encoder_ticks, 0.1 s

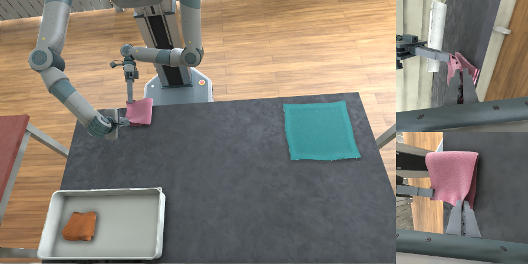R joints 70 16 -95 59 -77 96 -41, 566 -120 41, -57 0 -82, 82 -9 -57, 5. L joints 27 2 -98 102 -43 -103 -161, 449 -112 32, 93 1 -37, -34 -34 -88, 5. Torso joints 798. Base. Camera 1167 357 1056, -45 -11 -89, 0 99 -12
2850,2228,964,2720,1172,3144,1576,5,2350,2070,933,3203,1556,878,216,5,798,0,0,2048

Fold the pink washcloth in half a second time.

2850,2228,964,2719,1173,3144,1575,25,2352,2073,931,3208,1557,881,214,26,798,0,0,2048
